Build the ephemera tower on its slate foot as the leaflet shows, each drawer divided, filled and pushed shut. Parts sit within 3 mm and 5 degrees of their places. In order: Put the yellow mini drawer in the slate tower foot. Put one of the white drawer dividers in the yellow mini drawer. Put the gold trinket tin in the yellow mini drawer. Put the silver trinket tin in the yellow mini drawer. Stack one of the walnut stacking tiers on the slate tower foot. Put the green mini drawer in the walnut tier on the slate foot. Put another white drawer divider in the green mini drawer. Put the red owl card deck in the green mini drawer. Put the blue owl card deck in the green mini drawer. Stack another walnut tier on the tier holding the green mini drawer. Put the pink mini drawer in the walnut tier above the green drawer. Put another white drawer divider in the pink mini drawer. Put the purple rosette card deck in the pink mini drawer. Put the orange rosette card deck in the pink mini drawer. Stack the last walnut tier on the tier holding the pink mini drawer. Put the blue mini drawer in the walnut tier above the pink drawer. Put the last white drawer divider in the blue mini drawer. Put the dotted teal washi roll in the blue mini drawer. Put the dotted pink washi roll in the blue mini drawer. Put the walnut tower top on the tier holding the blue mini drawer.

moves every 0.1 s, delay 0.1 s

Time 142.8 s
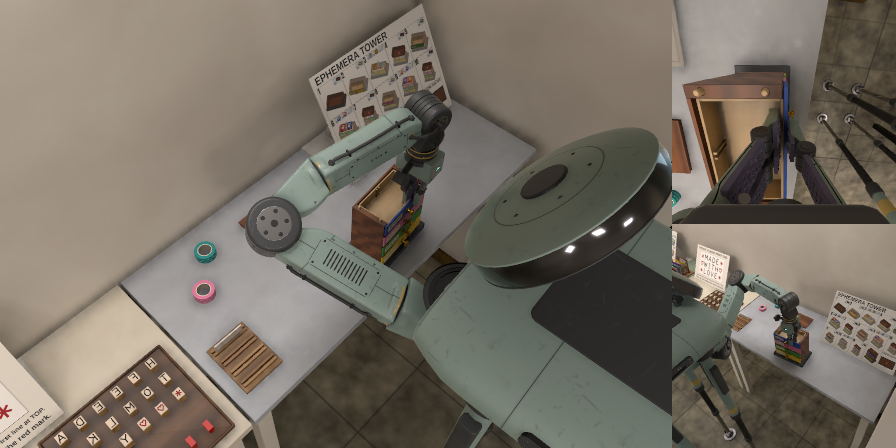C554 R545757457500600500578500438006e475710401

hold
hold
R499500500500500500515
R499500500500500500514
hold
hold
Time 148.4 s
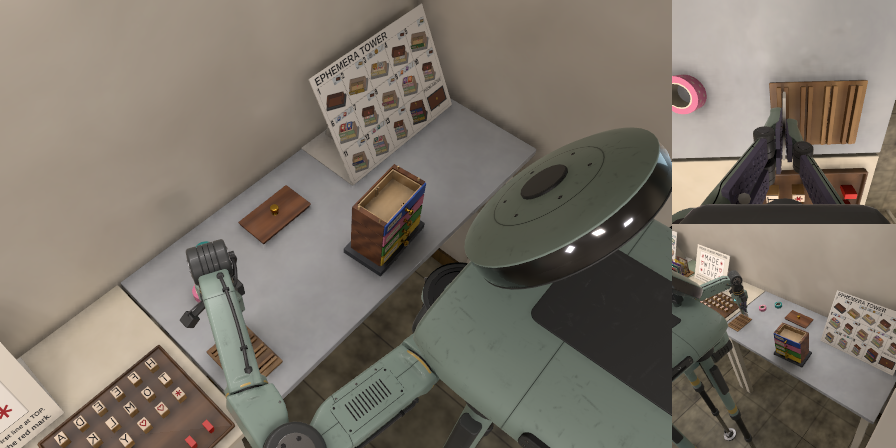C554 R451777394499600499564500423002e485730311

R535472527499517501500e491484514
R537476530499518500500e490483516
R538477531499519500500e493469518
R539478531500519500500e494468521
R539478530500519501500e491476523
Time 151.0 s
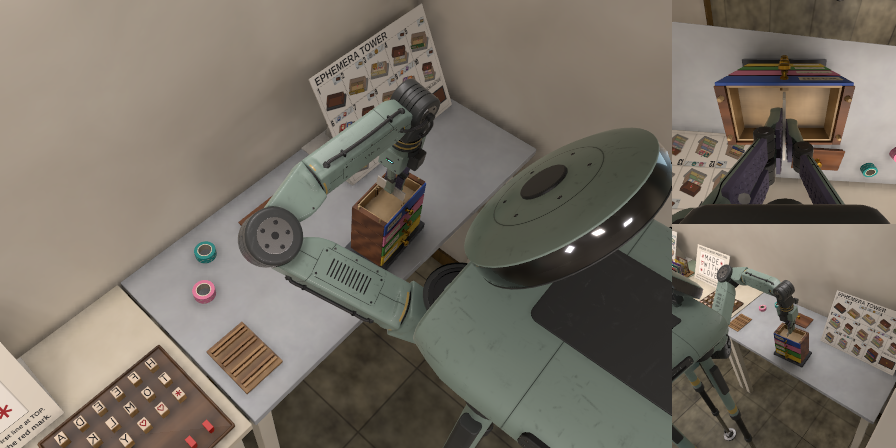C554 R532747457492599507437500422002e475701390

R500501500
R500503500
R500504500
R500504500
R501504499
R502504498e500498498
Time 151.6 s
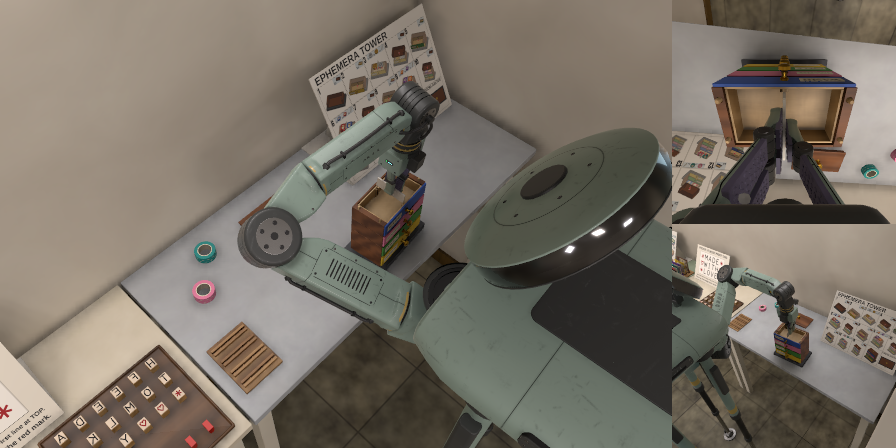C554 R533749457492599507437500422002e474702390

R501504499
R500505499
R499506500499500498500
R499506501497500496500
R498505502497500496500
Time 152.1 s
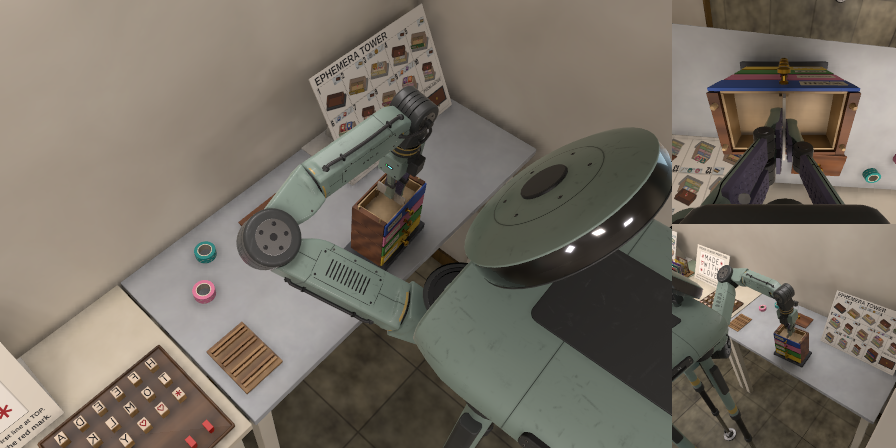C554 R533752457494600505437500422002e474703390

R498505502497500496500
R499505501498500496500
R499505501498500497500
R499506500
R500505500
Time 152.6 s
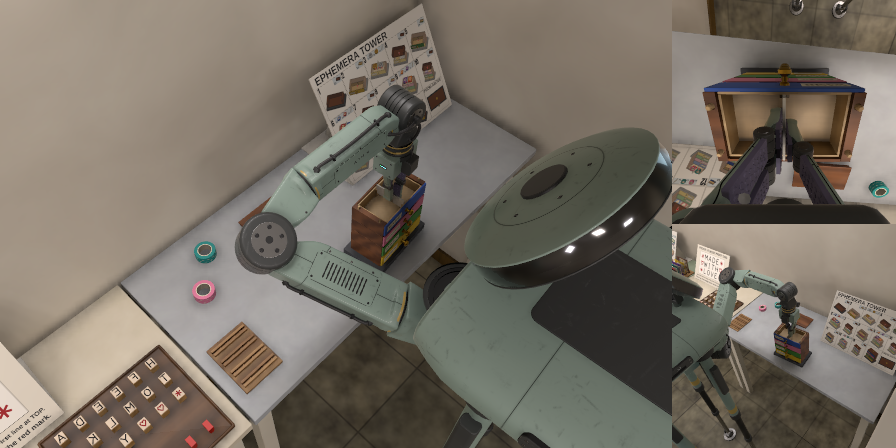C554 R532754457500600500437500422002e472707391

R500505500
R500505500
hold
hold
R500500500
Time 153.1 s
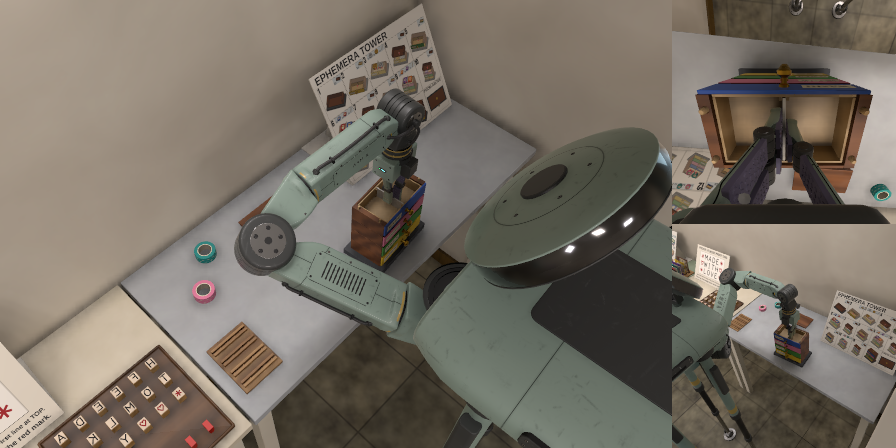C554 R532756457500600501437500422002e472708391

hold
R500500500500500500514
R500500500500500500509
hold
hold
hold
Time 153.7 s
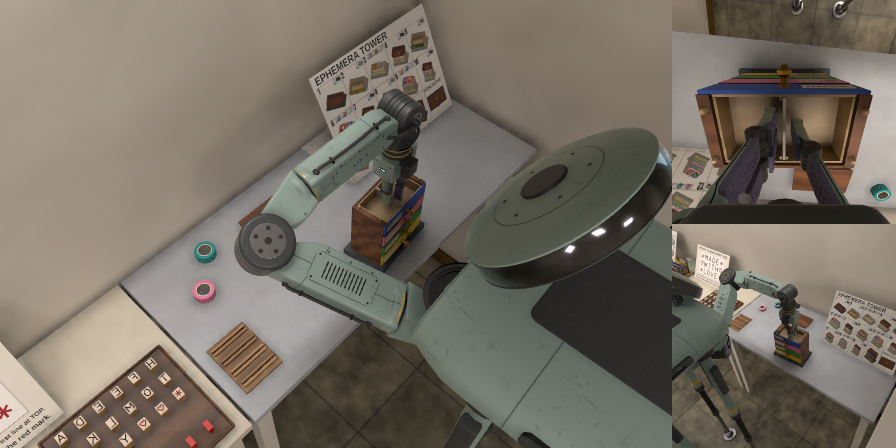C554 R532756457500600501437500422015e472708391

R500493500e502494498
R499483500500500500540e504490498
R488476499500497500540e502491491
R473474497500494500540e499494482
R458482495500491500540e495500474
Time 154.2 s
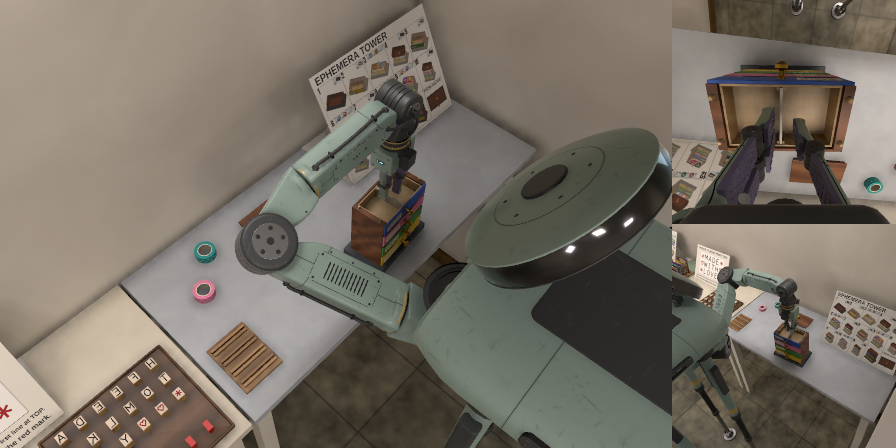C554 R527748457500600501441500420028e472704387

R450493494500490500533e493506471
R446504494499489500500e492511471
R444509493499488500500e493512472
R445514494500488500500e494513474
R448517494500489501500e495513477
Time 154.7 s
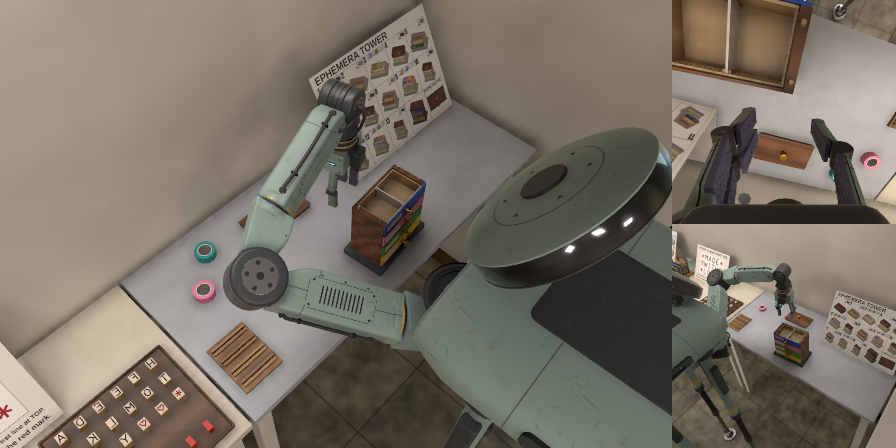C554 R499749454501600500458500409061e469710372

R448519494500489501500e496514480
R447520494500489501500e496514482
R448520494500489501500e497513485
R448520494500489501500e497512488
R448520495500489500500e498511490
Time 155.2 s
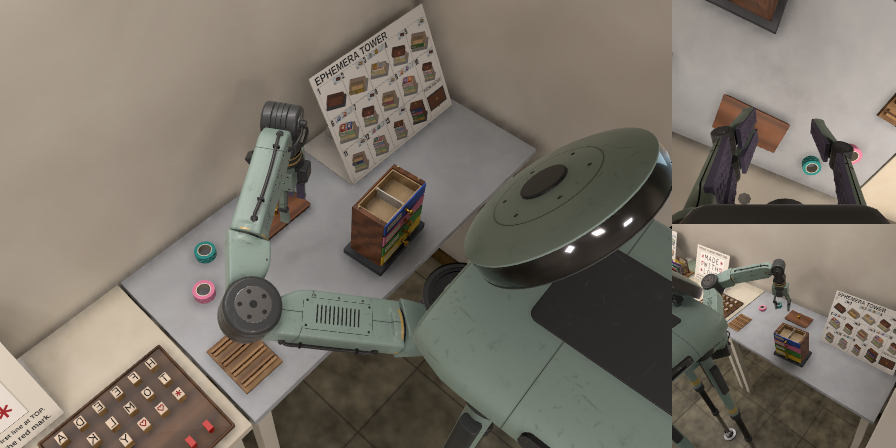C554 R472759451500600500477500403061e466717363

R448520495500489500500
R448520495500489501500
R448520494500489501500
R447520494500489501500e498509502
R448521495500489501500e498508505
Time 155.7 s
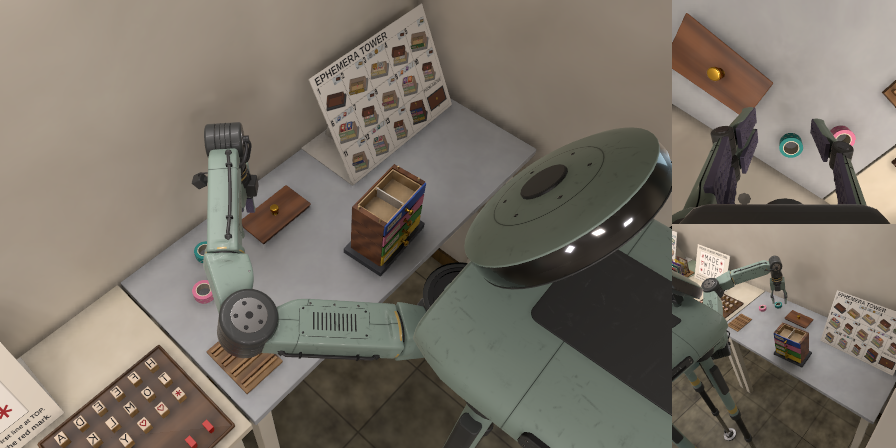C554 R442770448501600500499500400061e465723362

R451521496500490502500e498509507
R455523496500491501500e497512509
R467522497501493501500e498511506
R483520500
R494513501
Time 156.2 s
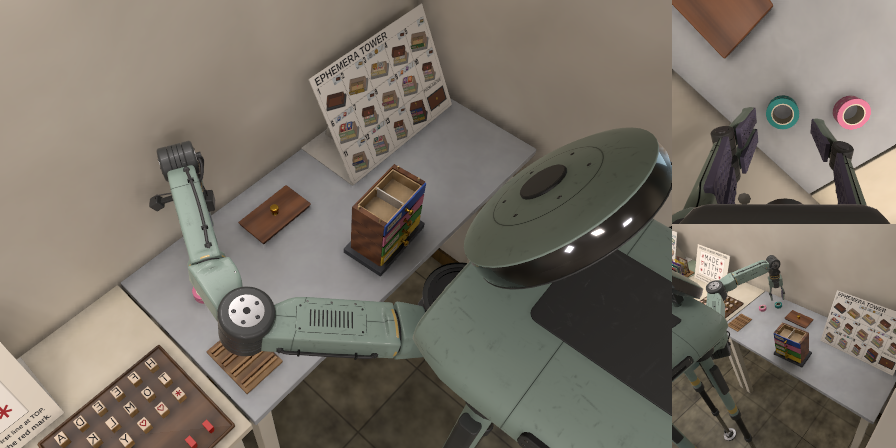C554 R425781446501600500510500401061e464729366

R499505501500500501500
hold
hold
R500510501
R500521501
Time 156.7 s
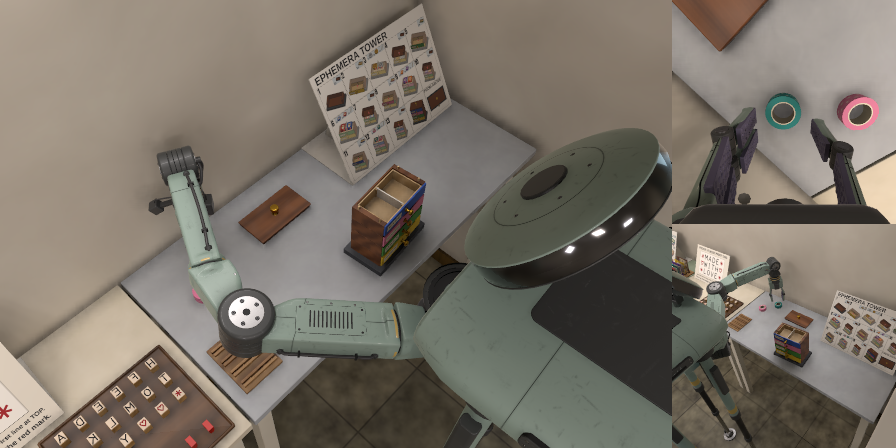C554 R425784447500600500511500401061e464730366

R501525501
R501521500500500500484
R500512500
R500505500
hold
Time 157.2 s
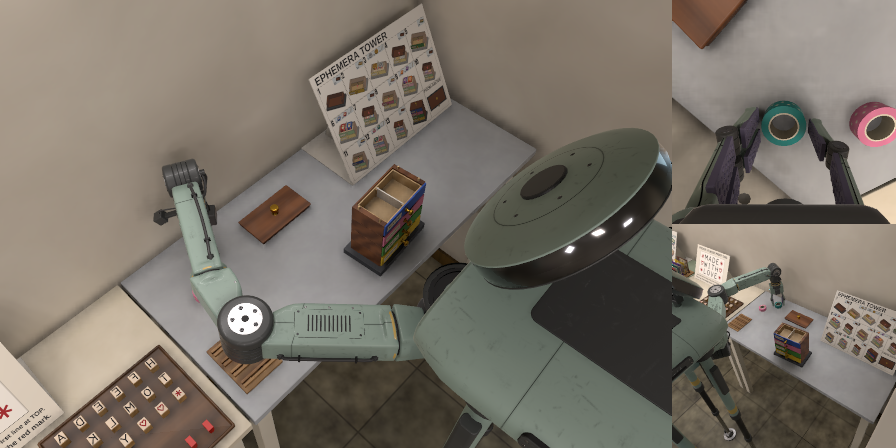C554 R425792447500600500511500401049e463735365

R500500500
hold
R500500500500499500495
hold
hold
R501490500e500492499
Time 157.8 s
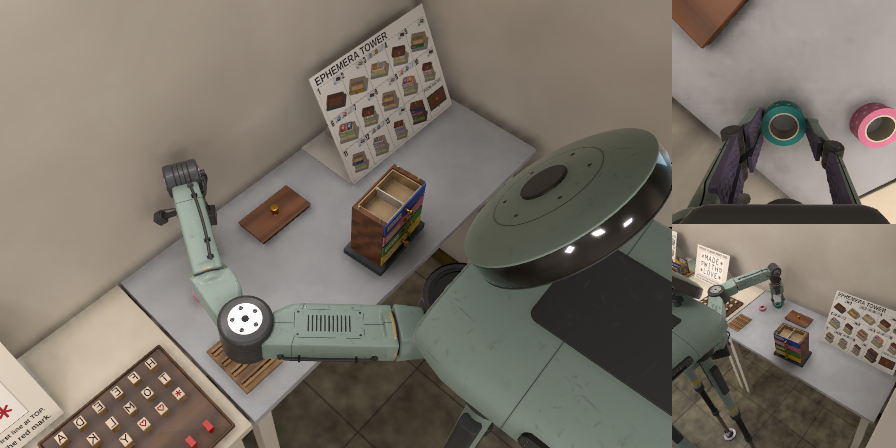C554 R425791447500600500511500401048e463735365

R504479500e501486499
R515469501500497500500e502482495
R528465502500494500500
R539466502500491500500
R545469502500490500500
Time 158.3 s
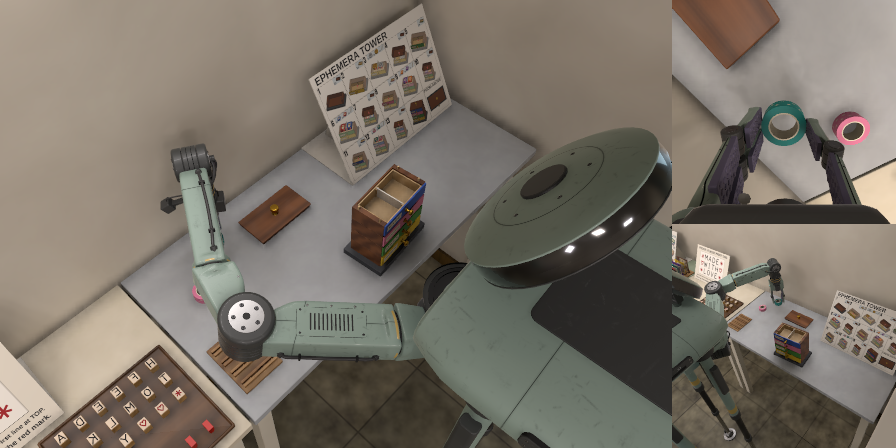C554 R438775447499600501521501402048e465727362

R547473502500490499500e504482493
R549473503499489499500e504480496
R550473503499489499500e504481498
R550473503500489499500e504482500
R549474502500489498500e505481501
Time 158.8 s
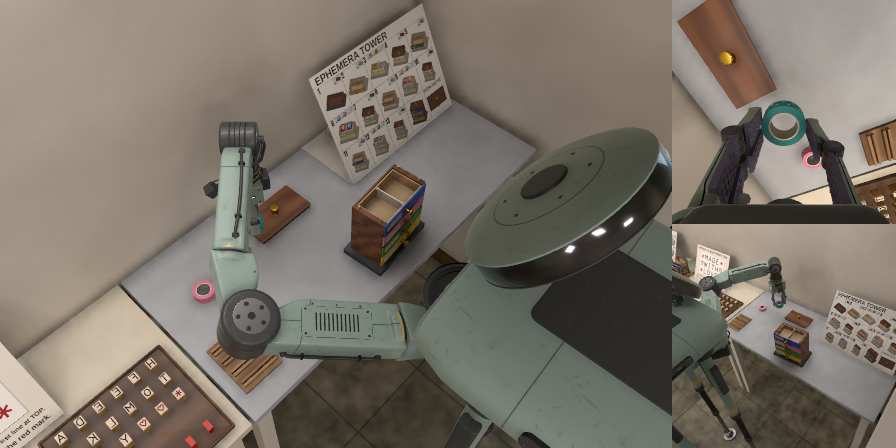C554 R464761448499600500539501408048e467717359

R548473502500489498500e506479504
R549473503500490499500e506478506
R549474504500490499500e507478508
R549475504500489499500e508477510
R551475503500488499500e509476511
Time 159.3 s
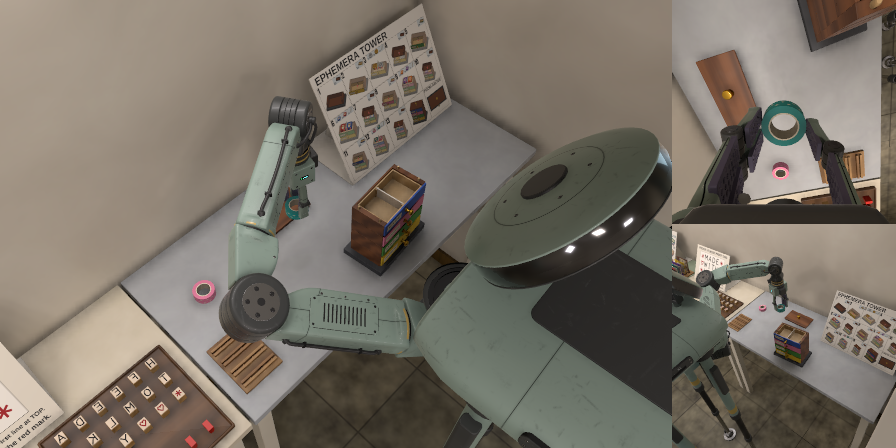C554 R487749449499600500555501416048e471705362

R552480503500489499500e505485516
R554484503500489499500e502492521
R554491503500488499500e503492522
R554496504500488499500e501497527
R552501503500489499500e500502530
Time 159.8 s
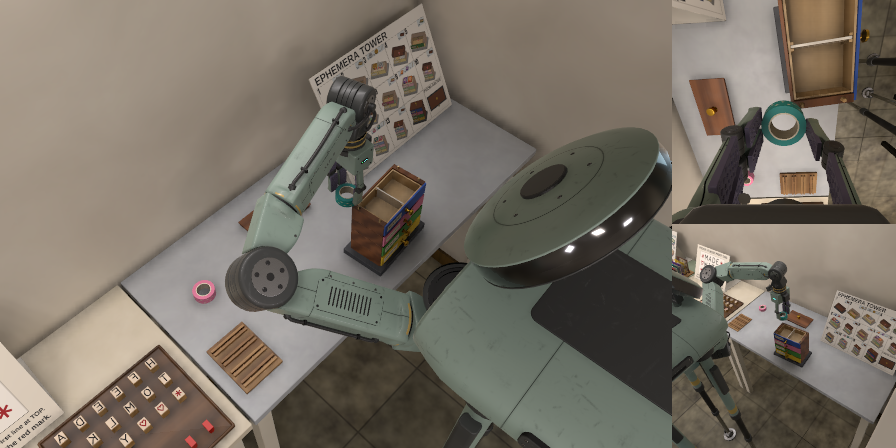C554 R514742450499600500571501430048e473699372

R544505503500490499500e498508530
R528510502500494499500e498508521
R513512501500497499500
R504509501
R501503500
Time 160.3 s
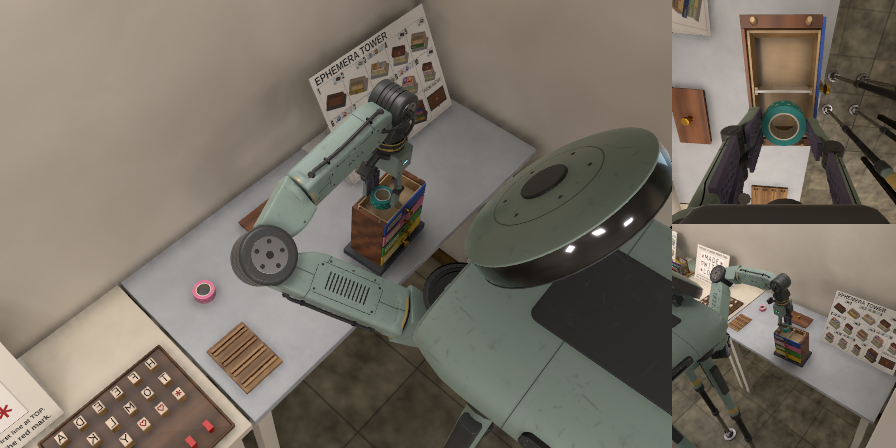C554 R527746451500600500578500438048e473702381

hold
hold
R499505500
R499510500
R500512500
R500510500
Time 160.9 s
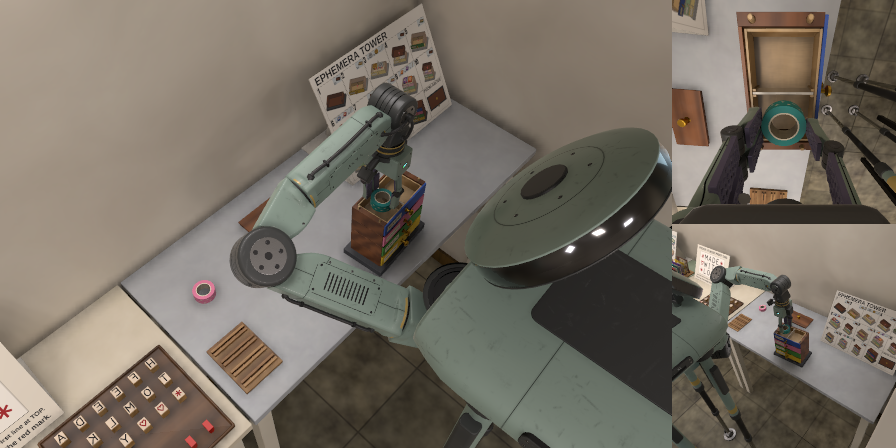C554 R527749450500600500578500437048e472703381

R500509500
R500508499500500500514
R500505500500500500504
R500501500
hold
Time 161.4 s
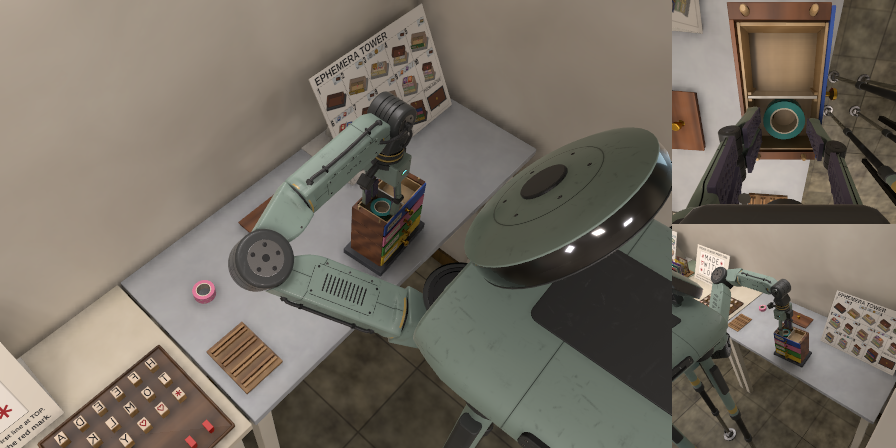C554 R527752450500600500578500437052e471705381

hold
hold
R498491500500500500509
R493482498
R479480493e499497483
R465486489e496504473
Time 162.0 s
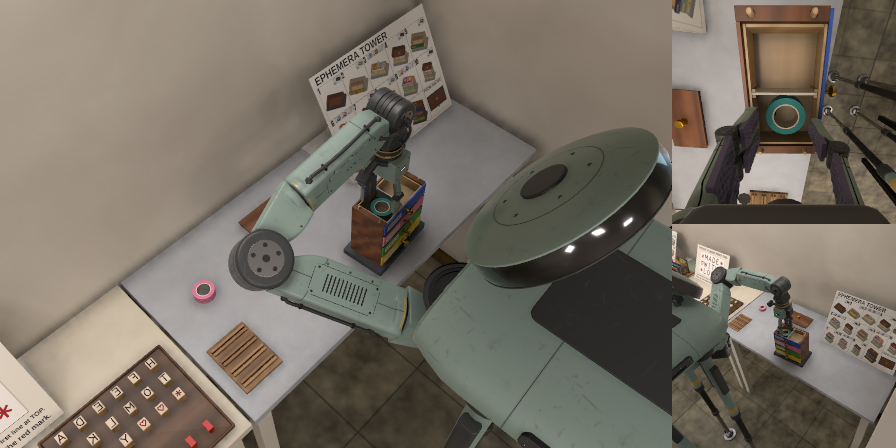C554 R525747450500600500578500437061e471704378

R455494485e494512467
R451501484e493518467
R449505484e495517466
R449507484e502504463
R448506483e504501464
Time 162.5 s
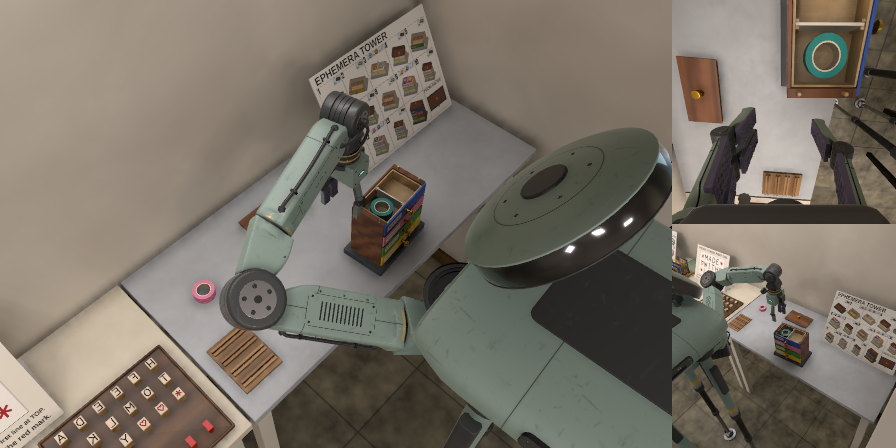C554 R498747442501600500578500437061e469710360

R448505483e504504469
R449506484e507498472
R448507483e507497475
R449505483e504504481
R449505484e500510486
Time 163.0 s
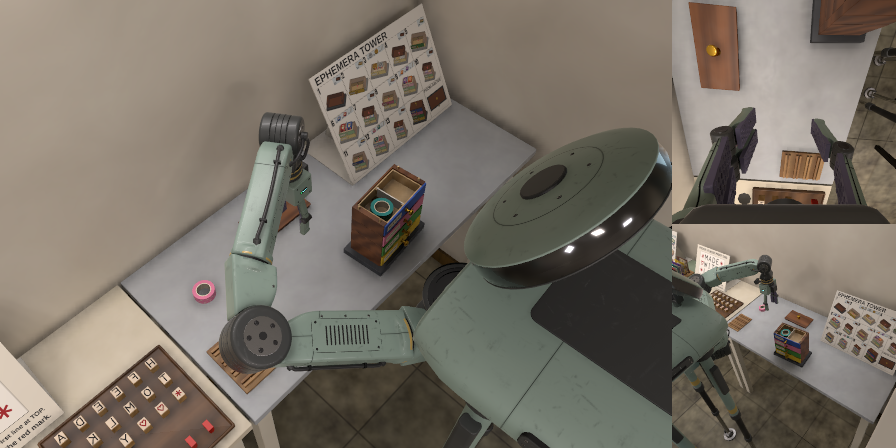C554 R471749433501600500578500437061e471712346

R449506484e501507490
R449506484e505495490
R449506484e504494493
R448507484e501500497
R451513485e497509500
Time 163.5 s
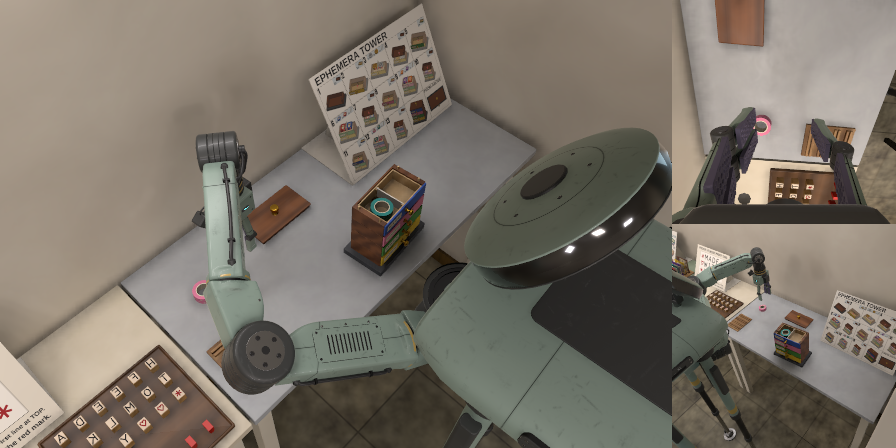C554 R446752426501600500578499437061e472713342

R455520486e495513501
R467533490e495518499
R477544493e495523497
R489549498e496524495
R496546500e497522495
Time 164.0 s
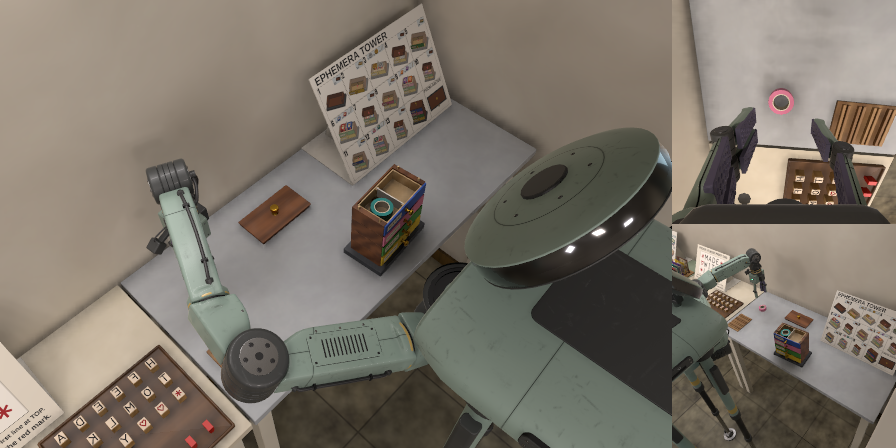C554 R428768420501600500578499437061e470723341

R500535501
R501523500
R501511500
hold
R500500501
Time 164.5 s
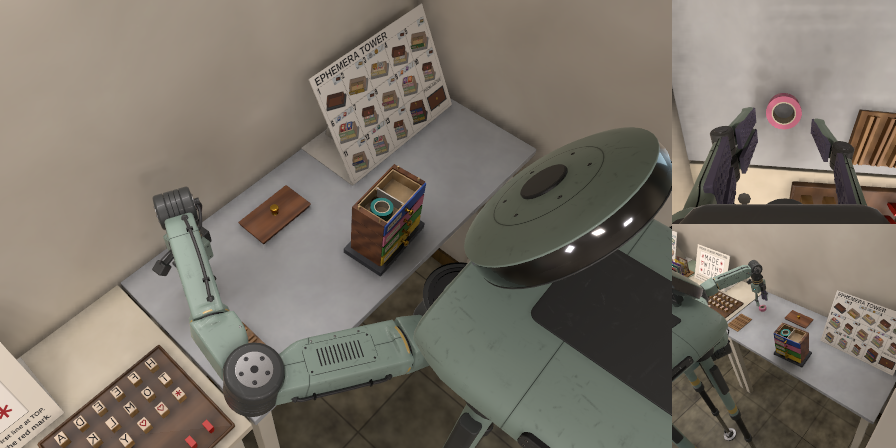C554 R428782420500600500578500437061e469728340

hold
R500502500
R500511500
R500520500
R500523500
R500519500500500500483e500506499
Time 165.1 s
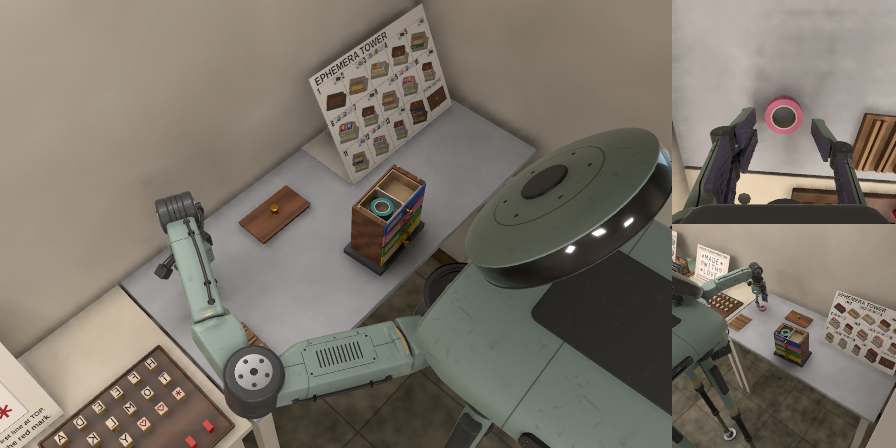C554 R428789420500600500578500437061e469732340

R500512500
R500505500
hold
hold
R500500500
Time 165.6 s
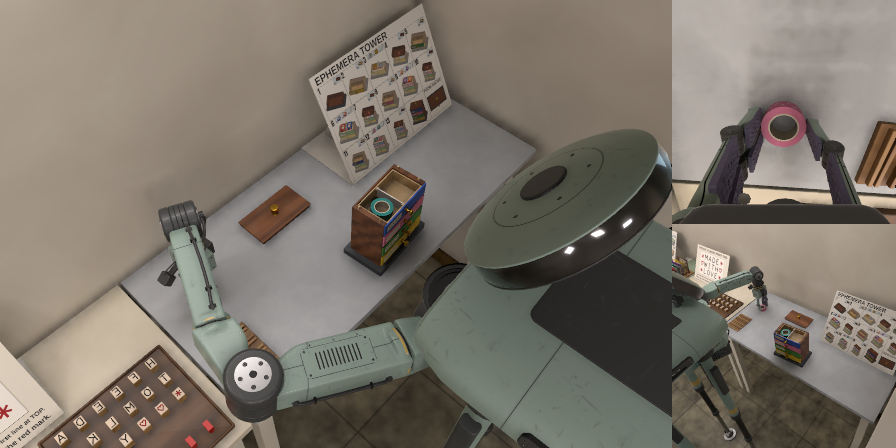C554 R428792420500600500578500437048e469733340

hold
R500500500500500500495
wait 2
R501490501
R504478502
R515467506
R528464511e502480501
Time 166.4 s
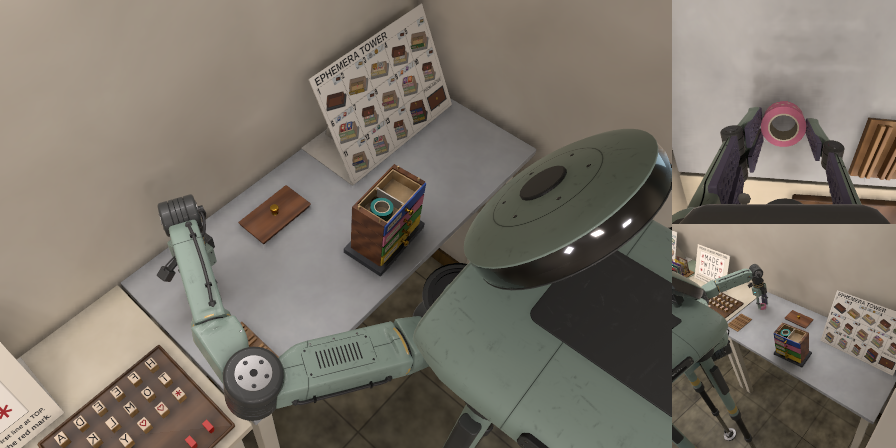C554 R431784421500600500578500437048e469729340

R537467516e502479502
R543470518e502481504
R546473519e501484507
R547473520e500483509
R546474520e500483512
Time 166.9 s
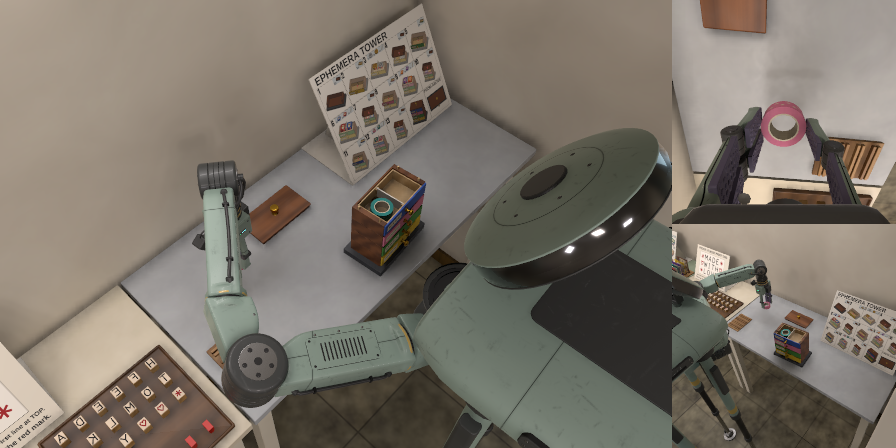C554 R453768430499600500578501437048e470719342

R546474519e500482514
R546474519e501481515
R546473519e501481518
R546473520e501481521
R546474519e502480523
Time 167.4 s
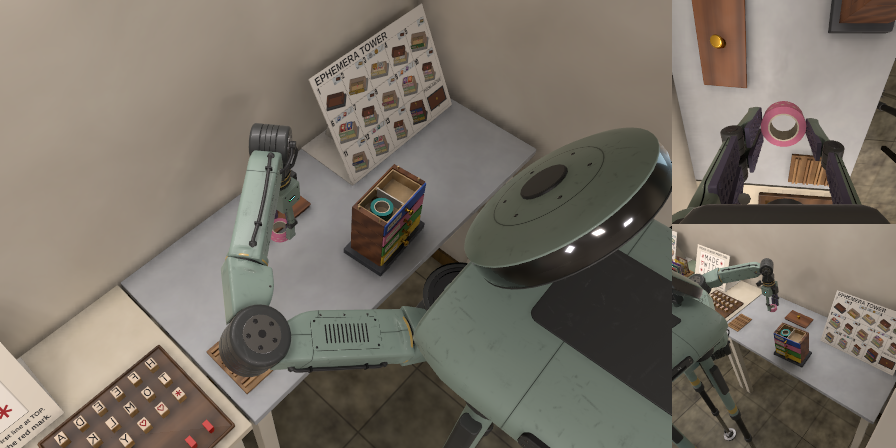C554 R477754440499600500578501437048e471709351

R547475519e504479525
R548476520e505478527
R549480521e501488533
R550485521e498497538
R550492521e501495538
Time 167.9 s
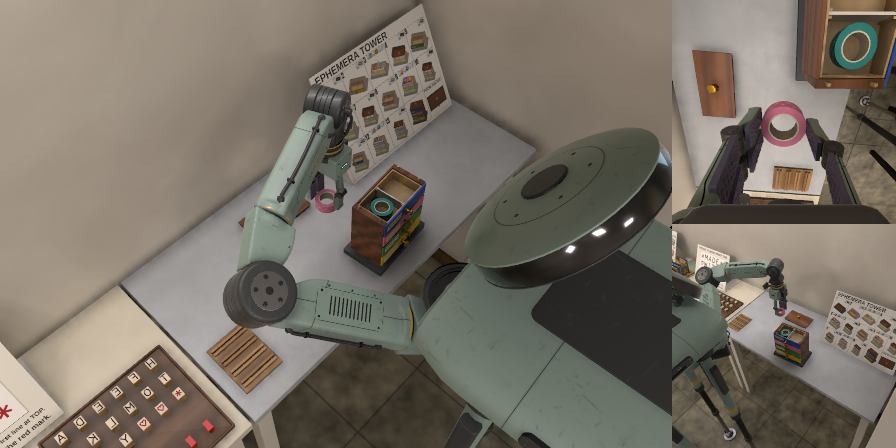C554 R503743449499600500578500437048e472701367

R552496522e503496543
R552498522e503500546
R552500522e506500547
R548503520e507505547
R543506517e508506542
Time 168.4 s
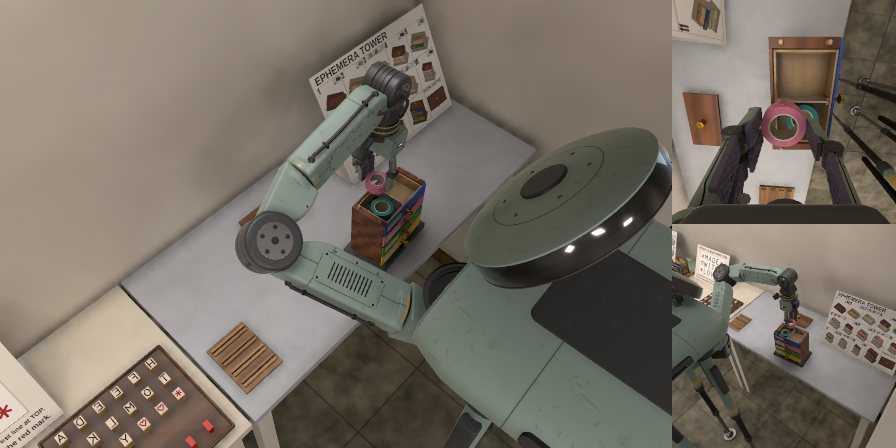C554 R530742460499600500578500437048e476700391

R528510512
R512512506
R503509502
R500503500
hold
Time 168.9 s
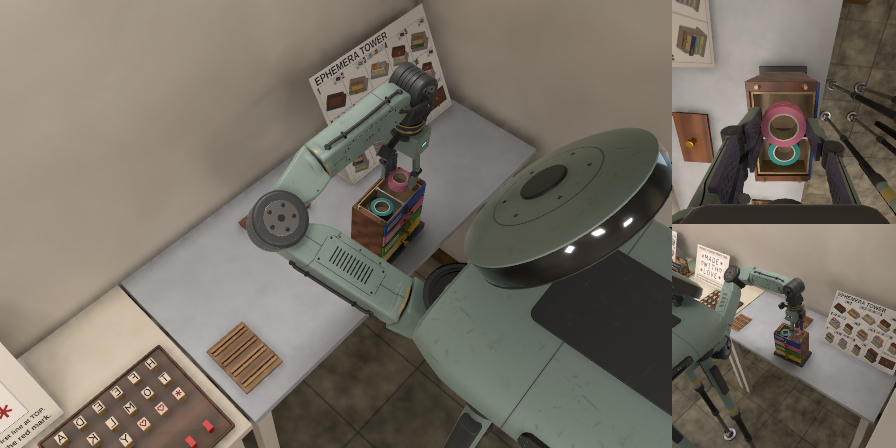C554 R538746463500600500578500437048e477702398

hold
R500505500
R500509500
R500511500
R500509500
R500509500
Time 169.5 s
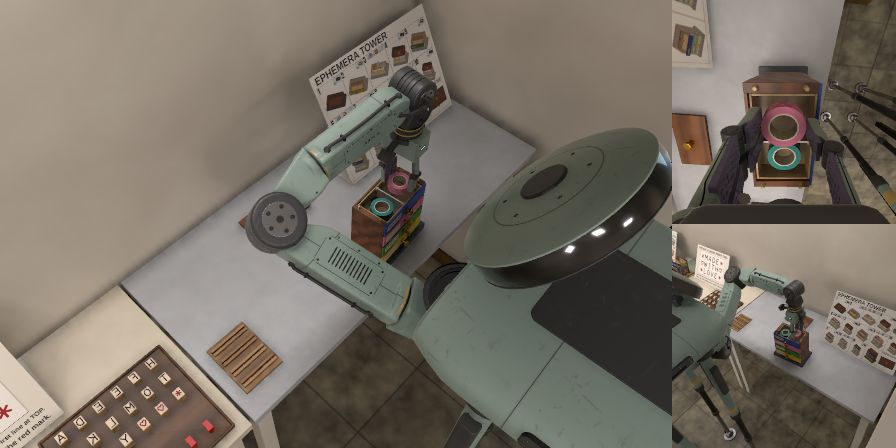C554 R538750463500600500578500437048e476703398

R500507500500500500515
R500504500500500500504
R500501500
hold
hold
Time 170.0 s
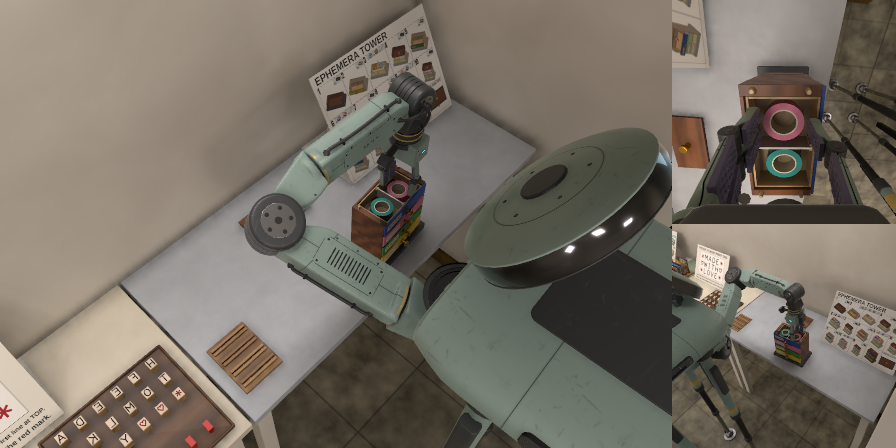C554 R538752463500600500578500437052e476704399

hold
R498490500500502500484
R493481501500505500500e501494496
R479479503500513500500e497501493
R465485506500523500500e492512492
R455494507500529500500e488521491
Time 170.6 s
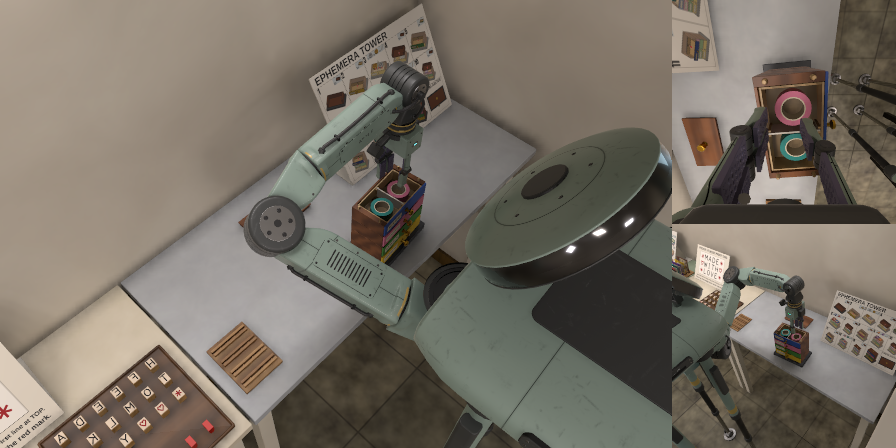C554 R527744465500600500560500420036e475706396

R451501508500531500500e490515487
R451503508500532501500e493508485
R449504508500534501500e495502484
R450504508500533501500e496501487
R449504508500533501500e496504490
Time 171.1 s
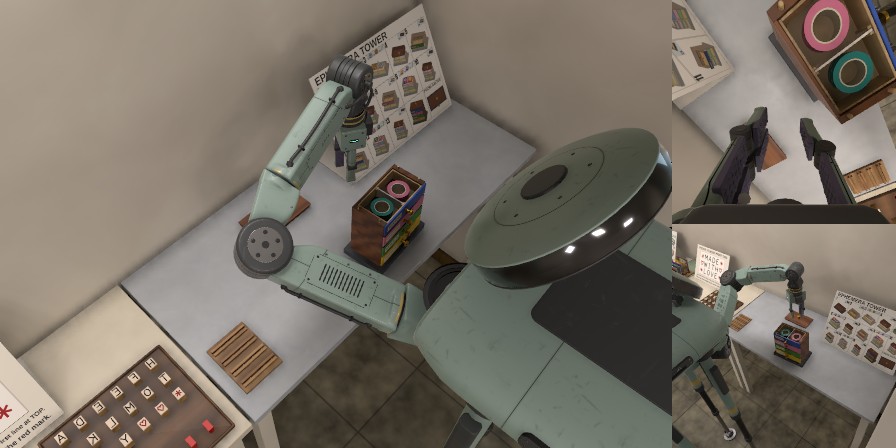C554 R504746469501600500512500401036e471711389

R450504508500533500500e498501491
R450504508501533500500e498502495
R450504508501533501500e498505498
R450508508501533501500e499501500
R455518508500530501500e499504500
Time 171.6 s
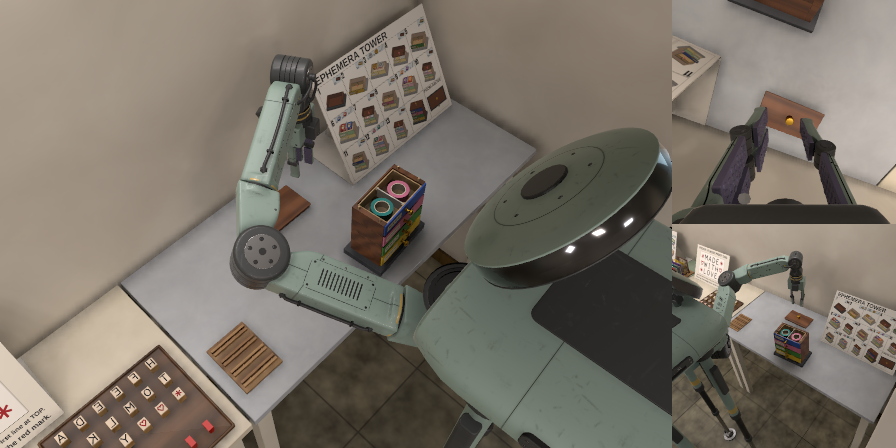C554 R477748474501600500454500411036e470712388

R460529507501526501500e496514501
R474543505501518501500e493524499
R487551502500509501500e492527496
R497554501e493527495
R500549500501501501500e494524495
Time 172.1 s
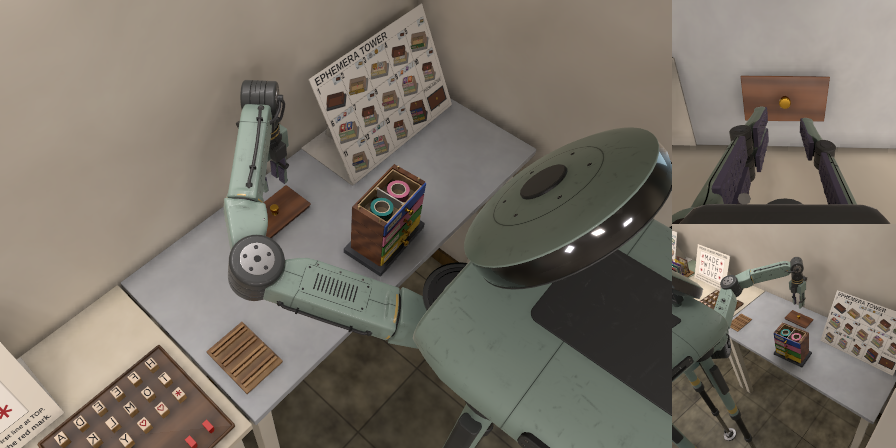C554 R465770476501600499432500427036e467723387

R501538500e496519496
R500524500e497512498
R500512501
hold
hold
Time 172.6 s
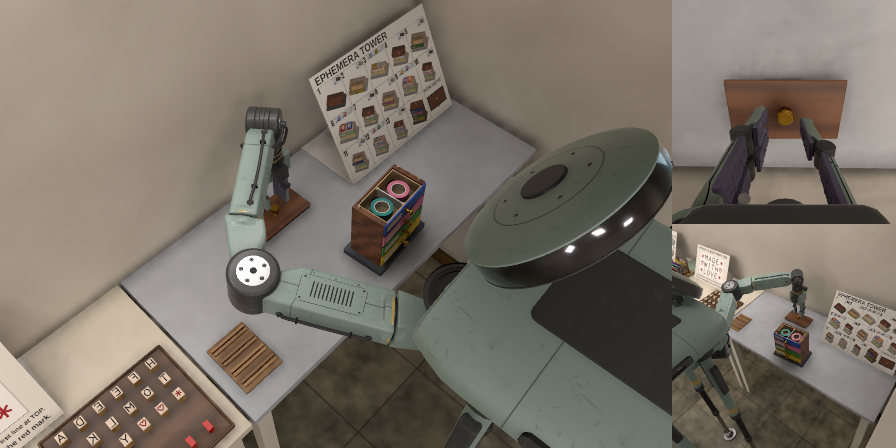C554 R465782476500600500431500427036e465729386

hold
R500509499
R499518498499500500500
R499521499
R499517500500500500477
R500511500
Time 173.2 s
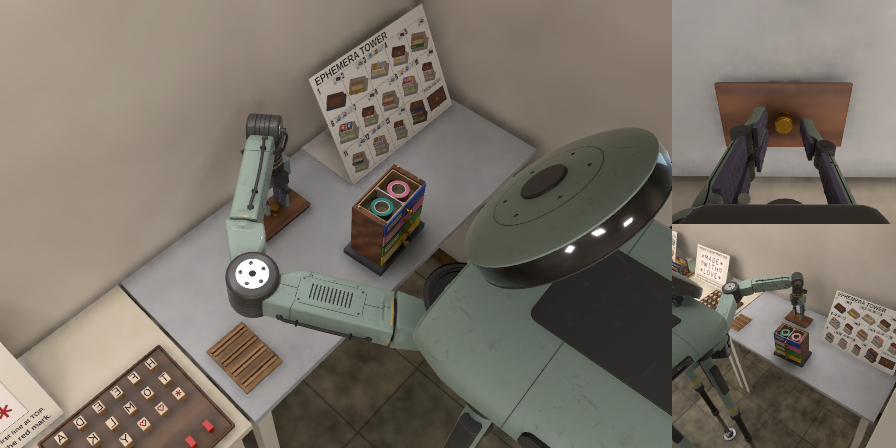C554 R465788476500600499431500427036e465733386

hold
hold
R500500500
hold
hold
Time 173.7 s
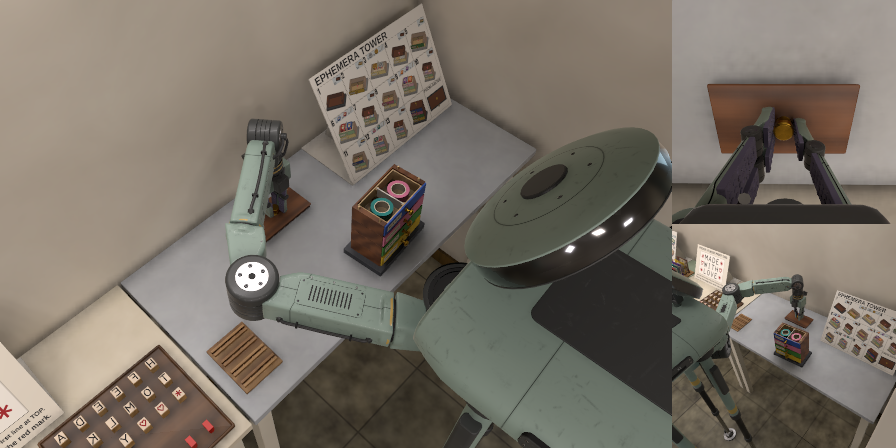C554 R465790476500600500431500427020e465734386

hold
R500500500500500500490
hold
hold
R500491500
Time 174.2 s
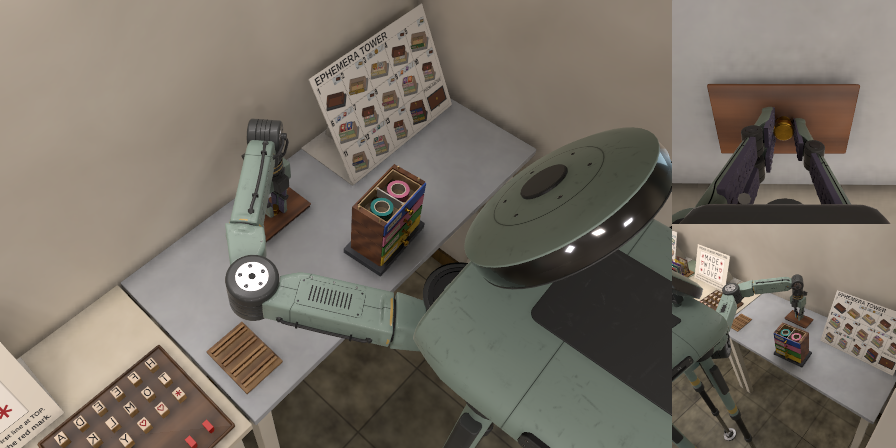C554 R465790476500600500431500427020e465734386

R500479500e501487501
R500464500e502479502
R500454500e503476503
R500447500e505473504
R500447500e505474505
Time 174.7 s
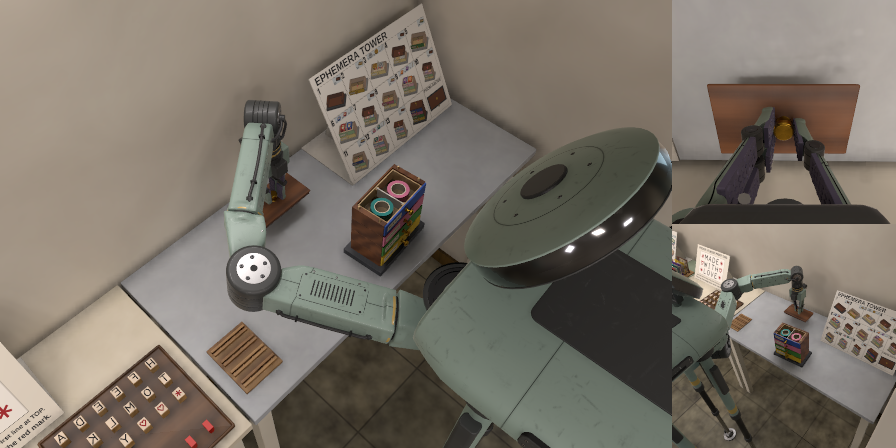C554 R465772476500600500431500427020e466724386

R502447500e507473506
R504447500e508473506
R513451497500499500500e508475503
R525456493e506478499
R537471490500499500500e504483494
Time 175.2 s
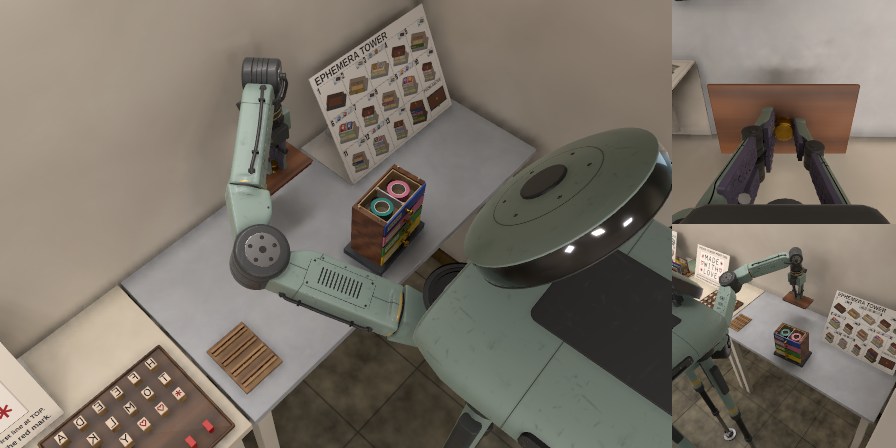C554 R472744474500600500432500427020e470711388

R545484487e503487492
R550493486499498499500e502492492
R552495486e502493494
R553496486499498499500e502492496
R553497485e503491498
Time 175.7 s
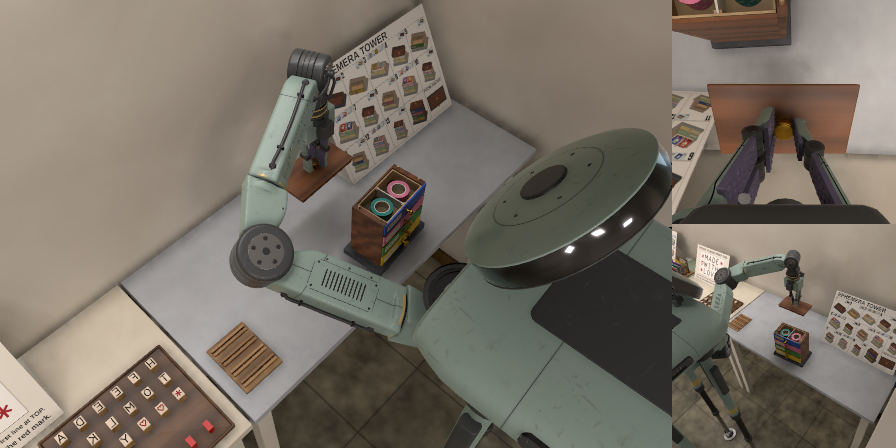C554 R498740466500600500434500425020e471706384

R553497485500498499500e504491500
R552497485500498499500e505490502
R552497486e506488505
R552498486500499499500e508487508
R547501488500498499500e507489509
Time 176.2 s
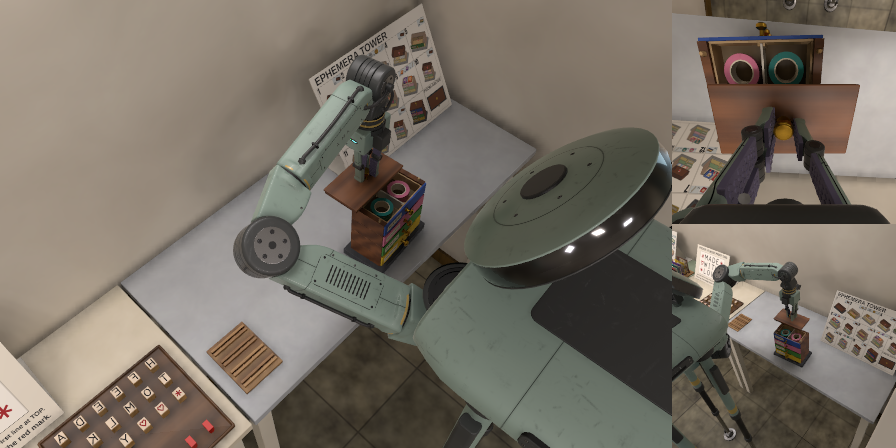C554 R523739458500600500436500423020e475699385

R539504490e503498513
R525508493e498509514
R513511496e495515511
R504508499e496510506
hold
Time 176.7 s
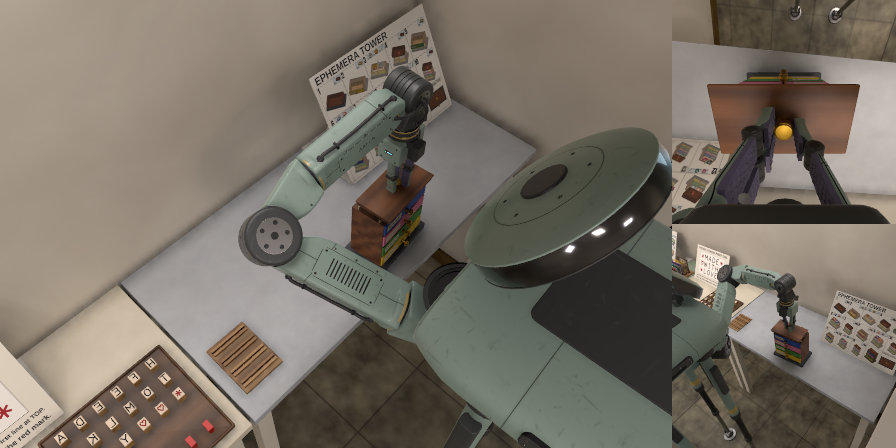C554 R534743455500600500437500422020e474702390

hold
hold
R498500501500499500500
R497502502
R496502503
R496502503
